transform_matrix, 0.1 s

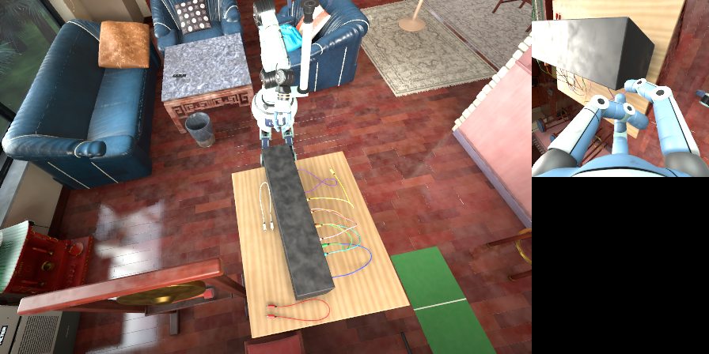R 441 34 317, 58 -14 -80, -78 19 -59, 23, tips 0 28 102, 13 8 147, -13 8 147. Base. Camera 1279 31 1254, -51 -7 -86, 2 100 -9
matrix: -0.236 -0.781 0.578 0.441 -0.972 0.189 -0.142 0.034 0.002 -0.595 -0.804 0.317; gripper: 0.023; thumb: 0.000 0.028 0.102; index: 0.013 0.008 0.147; middle: -0.013 0.008 0.147
base: 0.000 0.000 0.000

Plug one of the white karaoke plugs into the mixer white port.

matrix: -0.235 -0.782 0.577 0.442 -0.972 0.188 -0.141 0.035 0.002 -0.594 -0.804 0.317; middle: -0.014 0.008 0.147
base: 0.008 -0.035 0.030
